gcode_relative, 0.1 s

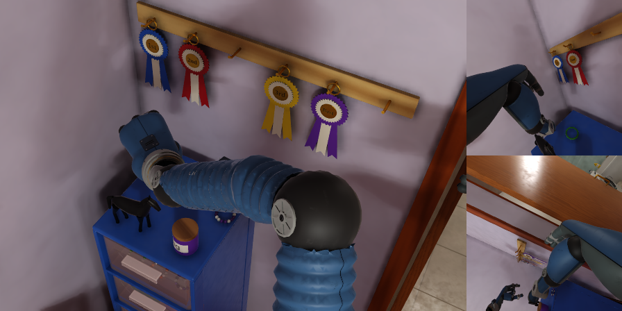R 506 -330 1323, 45 89 14, 89 -45 -1, 154, tips 26 -17 196, 37 167 199, 7 168 200, -22 168 194. L 870 328 1303, 50 -8 -86, -84 -30 -46, 61, tips 26 -15 198, 27 -134 200, 10 -70 120, -18 -64 106. Camera -62 429 2253, 66 -21 -72, -27 -96 3

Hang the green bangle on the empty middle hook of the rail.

T2 G91 G1 X6.2 Y-2.9 Z-5.4 A3.6 B2.3 C-1.1 S60.9
